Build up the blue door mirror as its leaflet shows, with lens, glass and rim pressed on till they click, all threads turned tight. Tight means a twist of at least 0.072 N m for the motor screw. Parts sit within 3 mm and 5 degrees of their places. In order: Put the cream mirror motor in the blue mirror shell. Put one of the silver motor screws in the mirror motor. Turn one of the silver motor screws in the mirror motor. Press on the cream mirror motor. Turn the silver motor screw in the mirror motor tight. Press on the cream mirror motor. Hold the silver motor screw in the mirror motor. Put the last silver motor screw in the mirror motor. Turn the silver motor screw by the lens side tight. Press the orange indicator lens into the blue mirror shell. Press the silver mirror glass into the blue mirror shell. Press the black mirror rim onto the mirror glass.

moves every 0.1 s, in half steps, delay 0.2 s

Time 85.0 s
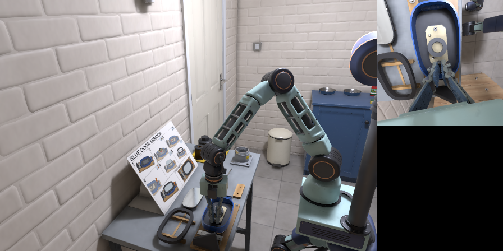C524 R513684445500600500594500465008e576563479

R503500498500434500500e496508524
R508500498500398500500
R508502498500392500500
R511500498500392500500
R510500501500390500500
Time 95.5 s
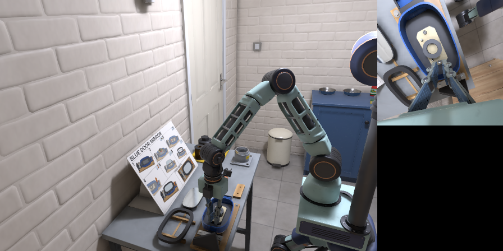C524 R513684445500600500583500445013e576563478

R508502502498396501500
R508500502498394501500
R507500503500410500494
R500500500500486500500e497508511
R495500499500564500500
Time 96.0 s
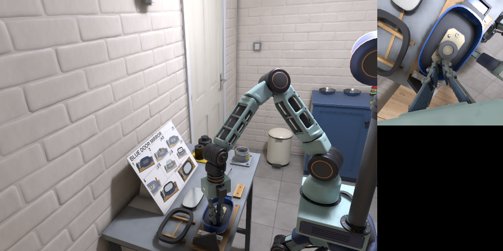C524 R515684445499600500587500550013e575566487

R493500497500598500500
R492500498502604499500
R491500501500606500497
R489500502500606500500
R490500503500604500500
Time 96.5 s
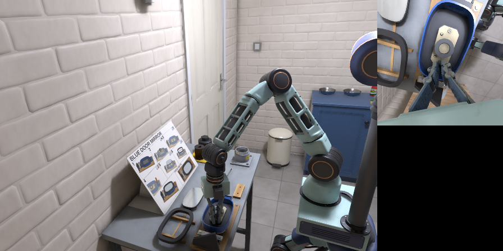C524 R514684445500600500600500506008e576564483

R491498505501598502500
R495498503501560502500
R497498502500520500500
hold
hold
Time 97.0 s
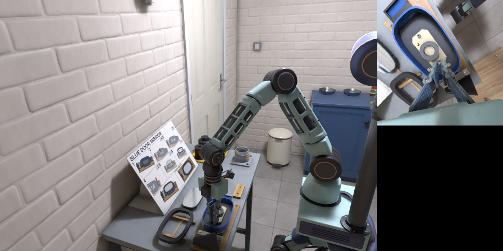C524 R513684445500600500569500428007e577562475

R502498499501454502505
R505500497501410502500e496508528
R508500498500394500500
R508500498500394500500
R508500498500394500500
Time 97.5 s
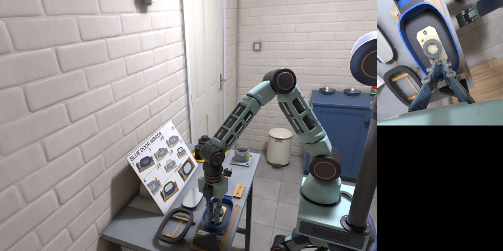C524 R513684445500600500588500453012e576563478

R510500501500394500500
R508500502500394500500
R507500503500408500494
R502502499500484500500e498506513
R496502498500566500500
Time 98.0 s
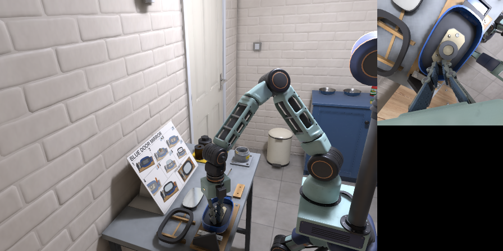C524 R515684445500600500587500550012e575566487

R493500497500600500500
R490500499500604500500
R491500501500606500500
R491500501500608500500
R490500503500604500500
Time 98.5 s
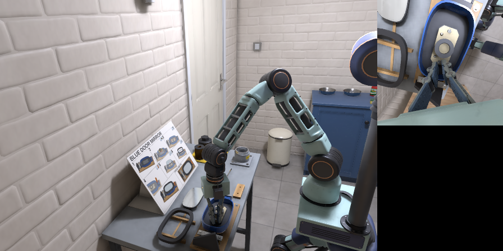C524 R514684445500600500600500506009e576564483

R492498502501590502505
R497498499501516502500
R503500498501436502500
R509502499500400500500e496512535
R510500497500394500500e494514541
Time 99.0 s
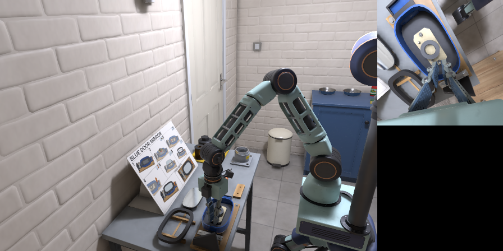C524 R513684445500600500578500438013e577562476

R507500500500394500500
R508500502500392500500
R508500502500392500500
R507500503500410500494
R502502499500486500500
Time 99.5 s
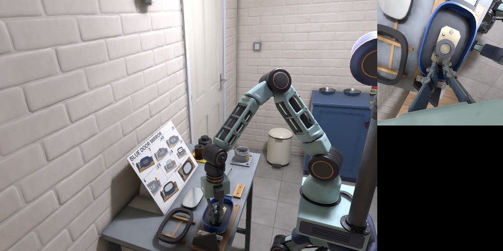C524 R515684445500600500598500522013e575565486

R495500499500564500500
R493500497500600500500
R492500498500606500500
R491500501500606500497
R489500502500606500500e503492470
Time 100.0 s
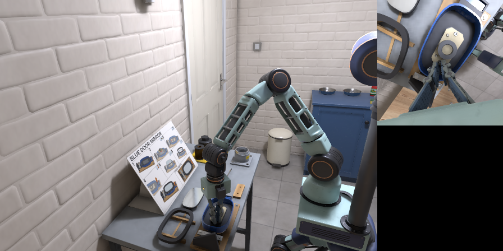C524 R515684445500600500594500535008e576565484

R490500503500608500500e502492473
R491500505500592500505e503492475
R498500501503516501500e501498495
R503500498501436502500
R508500498500400500500
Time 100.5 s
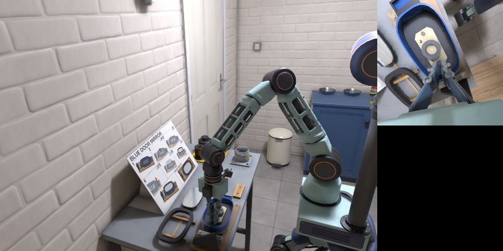C524 R513684445500600500576500435008e576562476

R508500498500392500500
R508500498500394500500
R510500501500394500500
R509500504500392500500
R507500503500410500494
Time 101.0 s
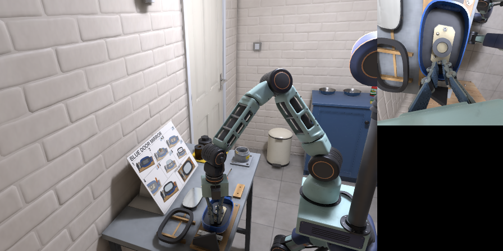C524 R514684445500600500599500511012e576565483

R502500499500484500500
R496500498500564500500
R492500498500600500500
R492500498500606500500e501488467
R491500501500606500500
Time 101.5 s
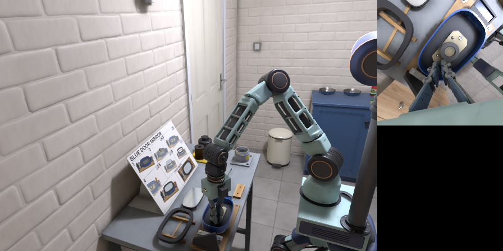C524 R515684445500600500590500544008e576566486

R489500502500606500500
R490500503500606500500
R491500505501598502500
R495500503501560502500
hold
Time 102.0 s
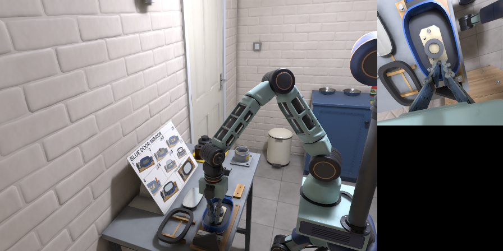C524 R513684445500600500590500456007e576563477

R498500501500502500500
hold
R498500501500492500505
R502500499501454502500
R505500497501414502500
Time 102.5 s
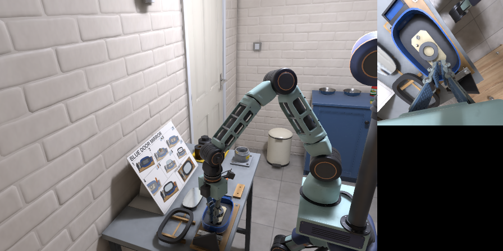C524 R513684445500600500567500426007e577562475

R510500497500398500500
R510500497500394500500
R508500498500396500500e493516542
R507500500500410500494
R501500502500484500500
